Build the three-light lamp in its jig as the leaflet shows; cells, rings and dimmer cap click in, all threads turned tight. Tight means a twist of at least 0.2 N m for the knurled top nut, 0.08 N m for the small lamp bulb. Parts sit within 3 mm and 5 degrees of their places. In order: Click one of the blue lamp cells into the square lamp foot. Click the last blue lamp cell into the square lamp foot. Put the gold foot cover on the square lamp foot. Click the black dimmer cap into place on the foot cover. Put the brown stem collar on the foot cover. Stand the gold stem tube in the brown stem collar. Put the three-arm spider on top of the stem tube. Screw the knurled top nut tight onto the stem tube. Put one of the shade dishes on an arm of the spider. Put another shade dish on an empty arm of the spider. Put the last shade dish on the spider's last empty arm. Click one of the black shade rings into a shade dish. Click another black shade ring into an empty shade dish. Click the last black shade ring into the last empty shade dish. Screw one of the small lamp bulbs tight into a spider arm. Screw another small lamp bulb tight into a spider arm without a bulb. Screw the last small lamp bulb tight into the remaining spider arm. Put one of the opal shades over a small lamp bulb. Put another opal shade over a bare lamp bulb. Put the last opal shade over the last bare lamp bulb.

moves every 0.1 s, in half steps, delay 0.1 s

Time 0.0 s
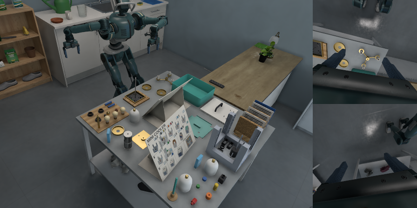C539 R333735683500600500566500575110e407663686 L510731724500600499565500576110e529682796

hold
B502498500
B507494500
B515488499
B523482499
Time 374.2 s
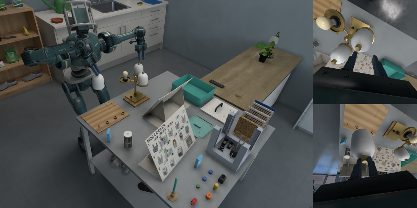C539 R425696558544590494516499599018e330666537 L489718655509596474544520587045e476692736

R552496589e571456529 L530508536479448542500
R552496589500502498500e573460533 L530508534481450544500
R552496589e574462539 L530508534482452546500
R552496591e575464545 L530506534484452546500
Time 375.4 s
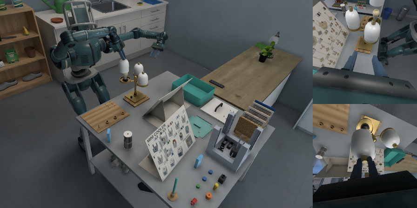C539 R459698616544589492519500598018e379646569 L510723679461563433420512558045e465701749

R505576511e521512507 L516502518500488520500
R500556502 L511502511501494510500
R498536500 L505502505502498504500
R498520500
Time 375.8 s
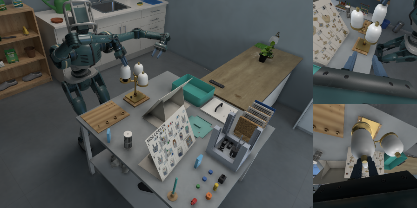C539 R461713619544589492519499598018e384649572 L514723683458557430414500552045e467700747

L500500500500500500500
R500502500
R500500500498500500500
hold
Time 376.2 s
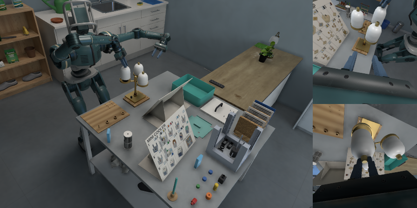C539 R461714619544589492519499598018e385650571 L514723683458557430414500551045e467700747

hold
hold
R498508504502500500500
R495516505502500502500
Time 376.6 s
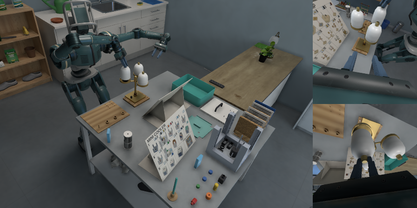C539 R461715619544589491519500598018e385650572 L514723683458557430414500552045e467700747

R498516504
R500510502
R500510502
R500512500
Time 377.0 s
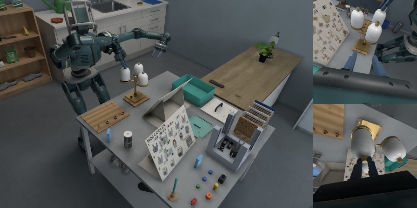C539 R460718620544590492519499598018e386651572 L514723683458557430414500552045e467700747

R500512500
R500510500
R500506500
hold
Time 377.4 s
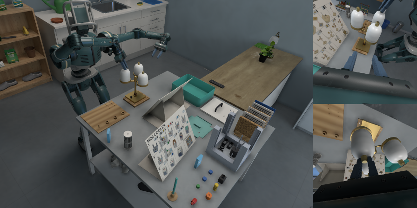C539 R460720620544590492519499598018e387652572 L514723683458557430414500552045e467700747

hold
R500504498
R500510498
R500510498
hold
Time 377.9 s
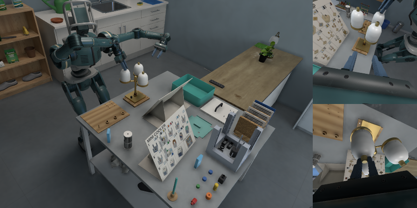C539 R460721620544590492519499598018e387652571 L514723683458557430414500552045e467700747

R498502500
hold
hold
R500502500500500500527
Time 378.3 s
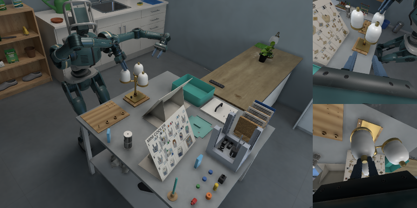C539 R460722620544589492519499598018e387653571 L514723683458557430414500552045e467700747

R500500500
R500496500
R496490502
R490478501
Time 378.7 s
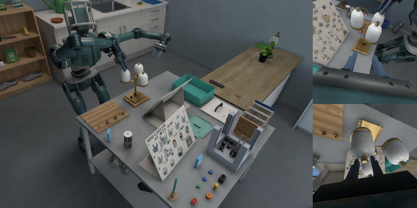C539 R460722620544589492519499598037e387652571 L514723683458557430414500552045e467700747

R480466498e476480497
R466458482
R450454466
R444462449
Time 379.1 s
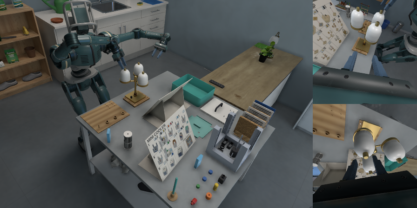C539 R455715618544589492519499598045e382649569 L514724683458557430414500552045e467700747

R445472441
R456480450e442498461 L500500500
R468488464e457498475
R480494480
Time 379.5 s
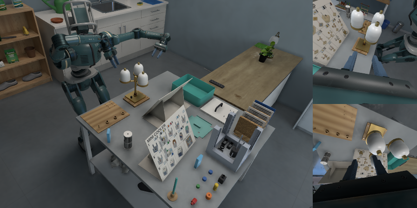C539 R444708607545589493519499598045e368647559 L514723683458557430414500552045e467700747

R489496489
hold
hold
R500500500
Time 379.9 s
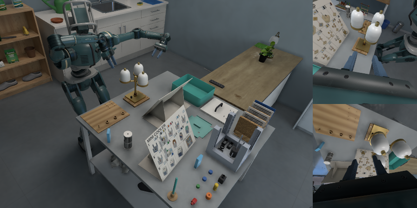C539 R441707604544589492519499598045e364648556 L514723683458557430414500552045e467700747

hold
hold
hold
hold
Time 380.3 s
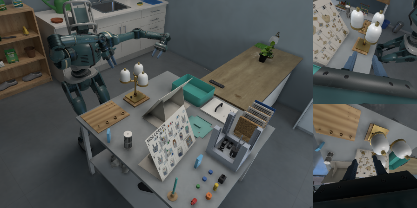C539 R441707604544589492519499598045e364648556 L514723683458557430414500552045e467700747

hold
hold
hold
hold
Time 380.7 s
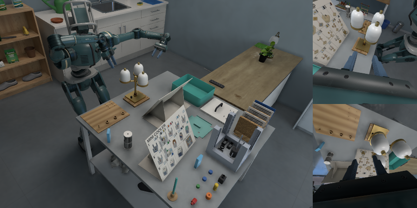C539 R441707604544589492519499598045e364648556 L514723683458557430414500552045e467700747

done
